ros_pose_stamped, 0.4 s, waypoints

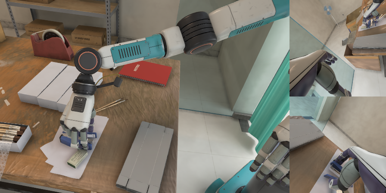R 640 -403 28, 0 0 -100, 71 70 0, 49, tips 15 12 122, 24 75 123, 6 78 123, -9 31 78, -18 32 70. L 380 -41 168, 0 0 -100, -100 0 0, 93, tips 15 10 122, 21 -103 119, 4 -105 123, -13 -106 119, -28 -101 98. Camera 770 -9 525, -50 -59 -64, -80 60 8
right_pose: {position: {x: 0.6402, y: -0.4028, z: 0.0278}, orientation: {x: 0.387, y: 0.922, z: -0.001, w: 0.000}}
right_gripper: {position: 0.0491}
right_thumb: {thumb_x: 0.0151, thumb_y: 0.0123, thumb_z: 0.1219}
right_index: {index_x: 0.0238, index_y: 0.0751, index_z: 0.1231}
right_middle: {middle_x: 0.0060, middle_y: 0.0778, middle_z: 0.1225}
right_ring: {ring_x: -0.0086, ring_y: 0.0313, ring_z: 0.0777}
right_little: {little_x: -0.0183, little_y: 0.0322, little_z: 0.0704}
left_pose: {position: {x: 0.3796, y: -0.0411, z: 0.1683}, orientation: {x: 0.707, y: -0.707, z: 0.000, w: 0.000}}
left_gripper: {position: 0.0931}
left_thumb: {thumb_x: 0.0150, thumb_y: 0.0097, thumb_z: 0.1220}
left_index: {index_x: 0.0213, index_y: -0.1034, index_z: 0.1191}
left_middle: {middle_x: 0.0040, middle_y: -0.1049, middle_z: 0.1229}
left_ring: {ring_x: -0.0126, ring_y: -0.1056, ring_z: 0.1194}
left_little: {little_x: -0.0284, little_y: -0.1015, little_z: 0.0984}

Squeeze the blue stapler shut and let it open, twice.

right_pose: {position: {x: 0.6386, y: -0.4016, z: 0.0279}, orientation: {x: 0.383, y: 0.924, z: 0.017, w: 0.008}}
right_gripper: {position: 0.0130}
right_thumb: {thumb_x: 0.0180, thumb_y: 0.0509, thumb_z: 0.1105}
right_index: {index_x: 0.0220, index_y: 0.0566, index_z: 0.1197}
right_middle: {middle_x: 0.0053, middle_y: 0.0577, middle_z: 0.1172}
right_ring: {ring_x: -0.0086, ring_y: 0.0303, ring_z: 0.0737}
right_little: {little_x: -0.0168, little_y: 0.0311, little_z: 0.0663}
left_pose: {position: {x: 0.3793, y: -0.0410, z: 0.1684}, orientation: {x: 0.707, y: -0.707, z: 0.000, w: 0.000}}
